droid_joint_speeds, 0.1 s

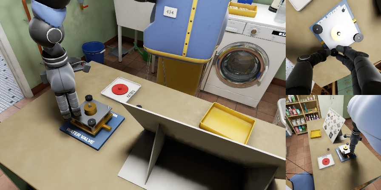R joints 122 35 -122 106 -71 21 112, 757 -207 94, 0 0 -100, 71 71 0, 14, tips 0 -19 176, 15 17 178, -15 19 178. Torso joints 581. Camera 1090 161 552, -71 -25 -66, -36 93 3

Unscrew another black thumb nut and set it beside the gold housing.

[0.05, -0.02, -0.09, 0.00, 0.08, 0.04, -1.78, 1.00, 0.000, 0.010, 0.000, 0.000, 0.000, 0.000, 0.000, -0.011, 0.000, 0.000]
